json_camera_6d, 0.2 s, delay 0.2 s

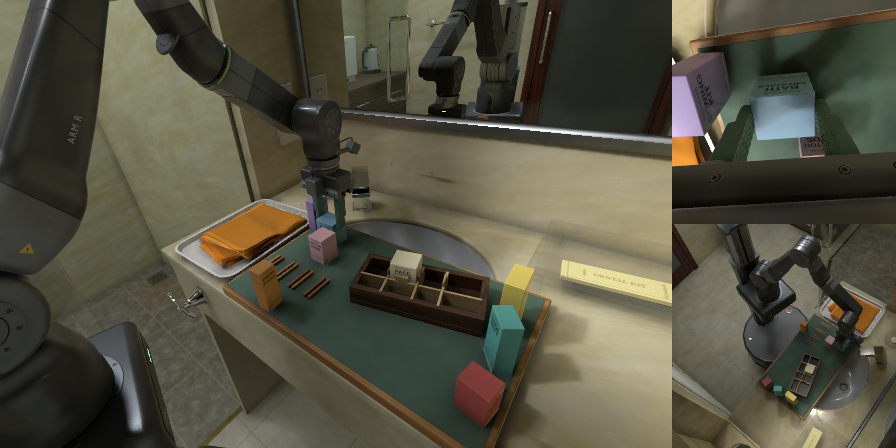R -13 -12 756, 10 85 52, 73 29 -62, 53. Camera 463, -10 -85 -52
{"arm": {"position": [-0.013, -0.012, 0.756], "rotation": [0.679, -0.435, 0.591, 0.727, 0.295, -0.620], "gripper": 0.053}}

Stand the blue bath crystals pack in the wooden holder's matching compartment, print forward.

{"arm": {"position": [-0.013, -0.032, 0.742], "rotation": [0.680, -0.434, 0.592, 0.728, 0.294, -0.620], "gripper": 0.050}}
